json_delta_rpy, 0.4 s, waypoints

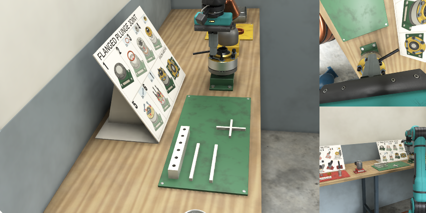R 641 -448 945, 0 0 -100, 98 -20 0, 0. Camera 654 687 1427, 13 -85 -51, -99 -11 -8

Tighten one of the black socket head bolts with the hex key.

{"arm": {"position": {"x": -16.0, "y": -46.3, "z": 0.8}, "rotation": {"roll": 0.1, "pitch": 0.0, "yaw": -6.8}}}
